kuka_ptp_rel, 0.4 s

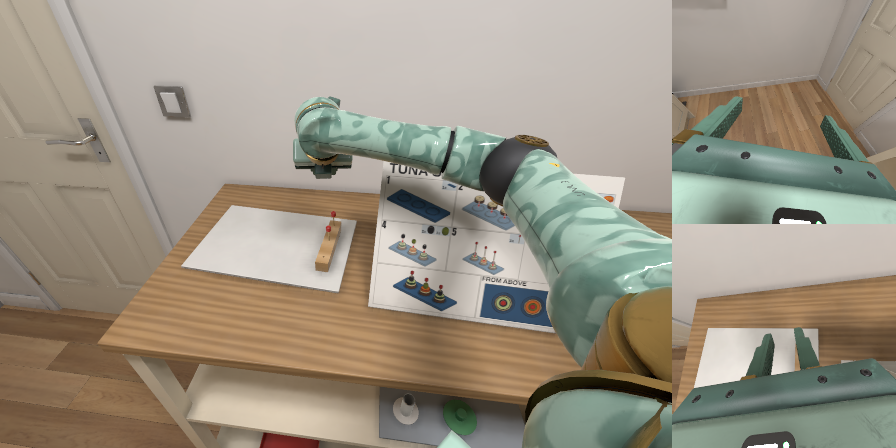R joints 86 53 -78 89 71 -97 -77, 632 -423 203, 55 -43 -72, -61 -80 1, 29. L joints 141 9 91 140 -25 -112 75, 281 573 324, 82 39 -43, 37 -92 -12, 110. Torso joints 364. Base. Head -38 38. Camera 124 -54 534, 62 -49 -61, -62 -78 0

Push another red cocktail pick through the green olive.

R: PTP_REL {A1 -6.45, A2 -0.29, A3 -3.39, A4 8.62, A5 -3.34, A6 -7.13, A7 19.39}
